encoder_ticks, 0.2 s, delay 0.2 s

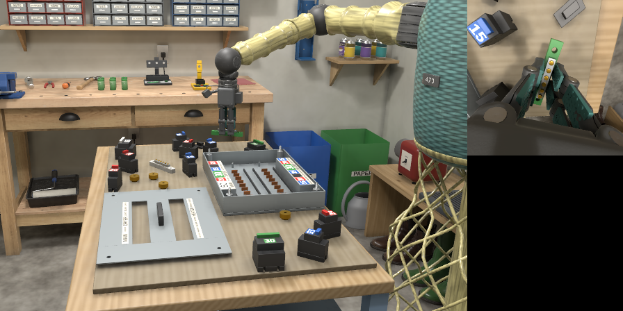R joints 97 88 67 115 -96 -76 56, 550 -557 88, 0 0 -100, -47 -88 0, 15. Torso joints 762. Base. Camera 1054 1020 528, -30 -90 -31, -95 31 2
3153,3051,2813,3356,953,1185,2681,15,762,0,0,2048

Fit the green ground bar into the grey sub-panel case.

3155,3052,2814,3358,954,1182,2680,0,762,0,0,2048
